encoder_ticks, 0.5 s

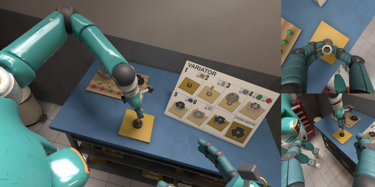R joints 64 52 -16 99 125 -90 50, 403 -97 330, -25 83 -50, 97 25 -5, 126, tips 0 -75 146, 12 74 147, -12 74 147. L joints 92 72 -80 126 -104 72 -19, 442 185 134, 34 -5 -94, -13 -99 1, 14, tips 0 15 145, 12 -16 146, -12 -15 146. Torso joints 480. Base. Camera 217 -133 687, 37 55 -75, 90 -41 14
2771,2638,1866,3174,3468,1023,2621,126,0,-75,146,12,74,147,-12,74,147,3097,2871,1137,3485,861,2864,1828,14,0,15,145,12,-16,146,-12,-15,146,480,0,0,2048

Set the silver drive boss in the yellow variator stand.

2771,2638,1867,3175,3468,1024,2621,126,0,-75,146,12,74,147,-12,74,147,3094,2837,1128,3433,899,2881,1794,0,0,0,138,12,-3,142,-12,-3,142,480,0,0,2048
